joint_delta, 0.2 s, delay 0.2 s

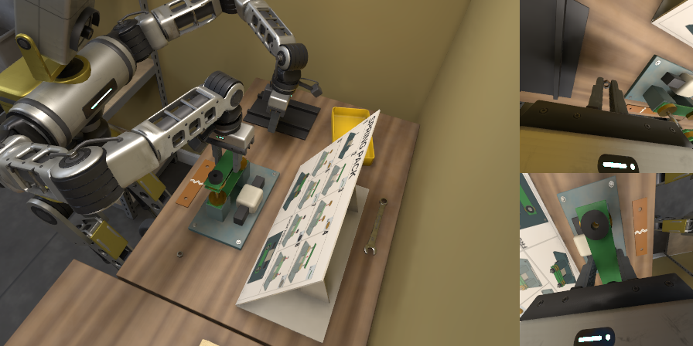R joints 114 12 -98 88 -67 89 -14, 421 4 139, 0 0 -100, -100 4 0, 35. L joints 113 49 -114 93 -63 81 45, 453 227 71, -12 -18 -98, 12 -98 17, 12. Torso joints 359. Base. Camera 686 -518 823, -21 59 -78, 93 36 2

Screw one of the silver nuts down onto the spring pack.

R498503499505497496501490 L433421528170641556601488 B500500500
